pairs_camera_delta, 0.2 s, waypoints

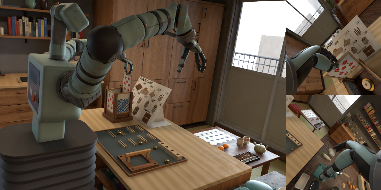R 170 -92 904, -8 96 27, 85 -8 53, 81, tips 13 -10 103, 18 89 104, 3 89 105. L -106 -152 1777, -8 98 20, -84 4 -54, 0, tips 13 -34 104, 18 -47 105, 3 -46 103. Base. Camera 664, 8 -96 -27

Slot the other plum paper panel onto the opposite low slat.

R: position x=+0 y=+0 z=+0 rotation rx=+0.0 ry=+0.0 rz=+0.1 thumb thumb_x=+0 thumb_y=+0 thumb_z=+0 | L: position x=-3 y=+30 z=+9 grip=+1 thumb thumb_x=+0 thumb_y=-11 thumb_z=-4 index index_x=-1 index_y=+6 index_z=-2 middle middle_x=+0 middle_y=+5 middle_z=-2 | base forward=+0 left=+0 turn_left=+0.0
